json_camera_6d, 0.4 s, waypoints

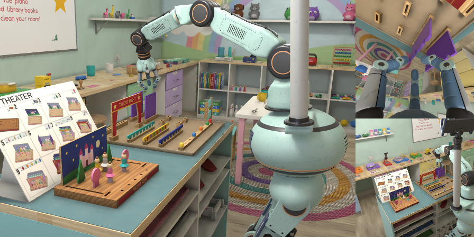R -137 -162 1787, 11 82 57, -93 -11 35, 31, tips 0 -24 147, 20 12 147, -21 12 146. Base. Camera 476, 2 -97 -25
{"arm": {"position": [-0.137, -0.162, 1.787], "rotation": [-0.345, 0.567, -0.748, -0.932, -0.110, 0.347], "gripper": 0.031, "thumb": [0.000, -0.024, 0.147], "index": [0.020, 0.012, 0.147], "middle": [-0.021, 0.012, 0.146]}, "base": [0.000, 0.000, 0.000]}

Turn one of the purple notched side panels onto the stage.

{"arm": {"position": [-0.137, -0.144, 1.800], "rotation": [-0.340, 0.579, -0.741, -0.934, -0.114, 0.340], "gripper": 0.032, "thumb": [0.000, -0.024, 0.147], "index": [0.021, 0.012, 0.147], "middle": [-0.021, 0.012, 0.146]}, "base": [0.000, 0.000, 0.000]}
